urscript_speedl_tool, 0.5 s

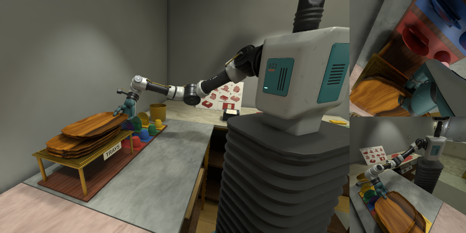R -287 275 753, -31 11 -94, 1 99 11, 0, tips 16 26 123, 20 41 122, 5 41 121, -12 49 120, -27 49 110. Base. Camera 445, 1 32 95, 100 -2 0

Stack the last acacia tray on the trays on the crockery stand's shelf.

speedl(in_tool([0.000, 0.007, -0.001, 0.00, 0.00, 0.00]), a=5)
rq_move(254)
set_thumb([0.000, 0.000, 0.000])
set_index([0.000, 0.000, 0.000])
set_middle([0.000, 0.000, 0.000])
set_ring([0.000, 0.000, 0.000])
set_little([0.000, 0.000, 0.000])
set_base([0.000, 0.000, 0.000])
